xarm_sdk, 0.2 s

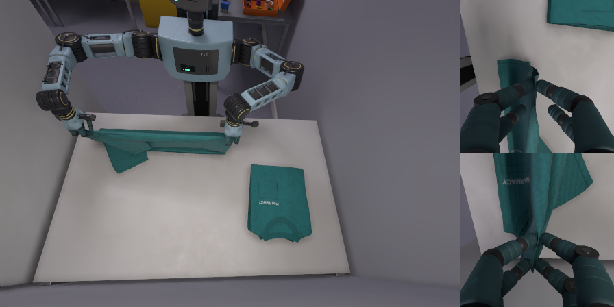R 428 -461 183, -6 0 -100, 100 0 -6, 1, tips 19 -6 130, 19 11 131, -19 2 130, -19 -14 130. L 482 155 262, -6 0 -100, 100 0 -6, 0, tips 19 5 129, 19 -11 130, -19 -23 131, -19 22 131. Base. Camera 937 75 1056, -43 9 -90, 1 100 9
right.set_servo_cartesian([428.3, -460.6, 183.5, -176.3, 0.1, 90.2])
right.set_gripper_position(7)
right.move_thumb(18.6, -6.4, 130.4)
right.move_index(18.6, 10.6, 131.1)
right.move_middle(-18.6, 2.3, 130.0)
right.move_ring(-18.6, -14.5, 129.6)
left.set_servo_cartesian([482.3, 155.0, 262.4, -176.5, 0.0, 90.1])
left.set_gripper_position(0)
left.move_thumb(18.7, 4.8, 129.1)
left.move_index(18.6, -10.9, 130.2)
left.move_middle(-18.6, -22.6, 131.3)
left.move_ring(-18.6, 22.4, 131.0)
base.move(0.0, 0.0, 0.0)

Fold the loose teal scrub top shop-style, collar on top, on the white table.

right.set_servo_cartesian([409.8, -460.9, 183.5, -176.1, 0.0, 90.1])
right.set_gripper_position(0)
right.move_thumb(18.5, 21.5, 112.4)
right.move_index(18.6, -29.2, 101.0)
right.move_middle(-18.6, -32.9, 99.4)
right.move_ring(-18.6, 21.3, 105.4)
left.set_servo_cartesian([462.9, 155.0, 261.9, -176.2, 0.0, 90.1])
left.move_thumb(18.7, -4.6, 124.2)
left.move_index(18.6, 4.4, 123.3)
left.move_middle(-18.6, -22.8, 131.3)
left.move_ring(-18.6, 22.0, 131.0)
base.move(13.2, 0.0, 0.0)
